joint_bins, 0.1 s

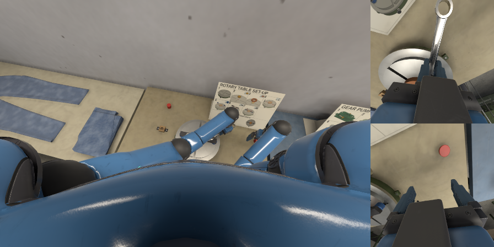R joints 49 -4 113 0 -110 -24, 295 -461 136, 0 0 -100, -42 -91 0, 93. L joints -57 35 56 2 -92 -10, 378 -251 121, -4 -1 -100, -92 -39 4, 18. Torso joints 836. Base. Camera 90 -3 890, 42 -2 -91, -5 -100 0

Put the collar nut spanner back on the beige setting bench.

128 128 129 128 128 128 251 128 126 136 128 122 132 1 128 128 128 128
